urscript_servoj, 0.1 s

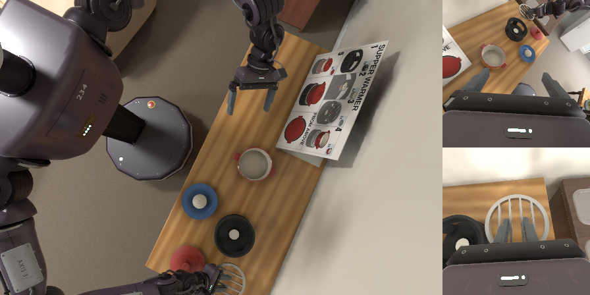R joints 77 50 -111 76 -18 -17 -72, 677 -320 87, 67 3 -74, 5 -100 0, 28. L joints 41 77 -32 112 -66 25 -97, 470 220 313, 20 -70 -68, -74 -56 36, 110. Torso joints 807. Camera 480 19 1099, -4 8 -100, 89 46 0
servoj([1.3404, 0.8793, -1.9387, 1.3306, -0.3084, -0.2983, -1.2606]) # right
rq_move(189) # right
servoj([0.7100, 1.3406, -0.5624, 1.9573, -1.1481, 0.4444, -1.6917]) # left
rq_move(0) # left
set_torso([0.807])

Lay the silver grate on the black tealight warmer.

servoj([1.3600, 0.9007, -1.9197, 1.4930, -0.3562, -0.4175, -1.2277]) # right
rq_move(214) # right
servoj([0.7113, 1.3383, -0.5636, 1.9549, -1.1504, 0.4430, -1.6925]) # left
